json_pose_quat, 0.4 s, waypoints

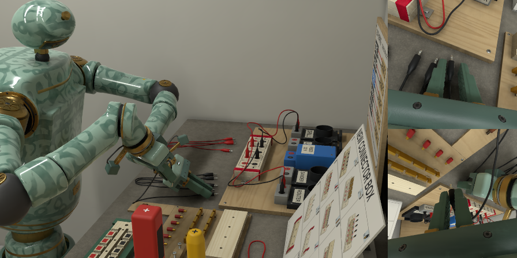R 471 -202 121, 38 42 -82, -74 67 0, 9. L 551 -76 16, 81 2 -58, 2 -100 0, 20. Base. Camera 653 -1241 625, -11 93 -34, 99 10 -3
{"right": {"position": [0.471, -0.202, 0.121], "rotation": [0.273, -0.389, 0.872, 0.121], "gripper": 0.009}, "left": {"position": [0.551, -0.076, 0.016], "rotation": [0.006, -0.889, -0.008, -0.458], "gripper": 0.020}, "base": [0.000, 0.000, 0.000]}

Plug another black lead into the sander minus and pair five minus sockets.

{"right": {"gripper": 0.000}, "left": {"position": [0.552, -0.075, 0.013], "rotation": [0.008, -0.889, -0.012, -0.458]}, "base": [0.000, 0.000, -0.001]}
